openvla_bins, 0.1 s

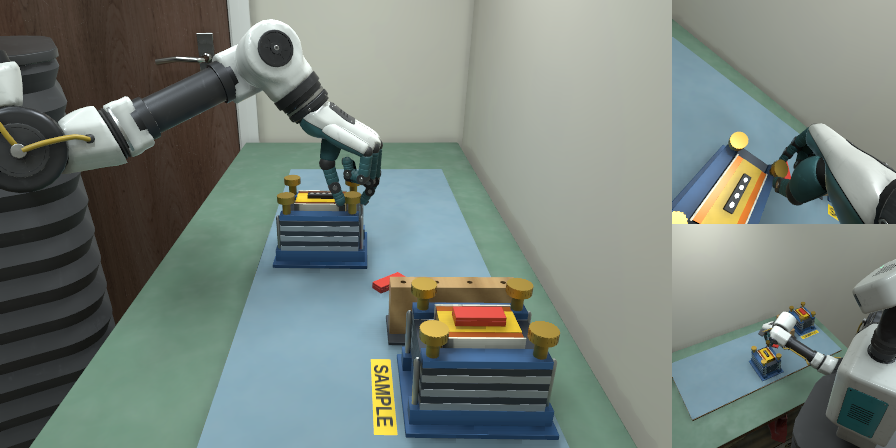R 23 -40 761, 2 91 41, 100 0 -4, 9, tips 12 30 124, 16 63 125, 7 44 69, -10 42 62, -21 41 56. Base. Camera 398, -1 -91 -41

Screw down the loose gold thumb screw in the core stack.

128 128 128 128 128 128 25 126 119 130 127 136 130 128 128 128 128 128 128 128 128 128 128 128 128
